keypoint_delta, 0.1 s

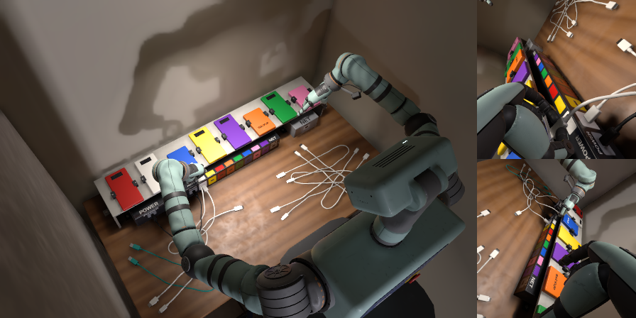R 276 1027 863, -3 100 8, -94 0 -34, 61, tips 13 -11 103, 13 89 104, 5 37 62. L -119 1179 675, -10 98 16, -80 1 -60, 3, tips 15 -28 90, 15 -49 91, 6 -38 53. Base. Camera 2074, 2 84 54, 100 -2 0

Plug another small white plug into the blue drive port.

R500500500496500498504500501t500500500i501500500m500500500 L499500503503499502495499496t501495498i502507496m500500500 B500500500
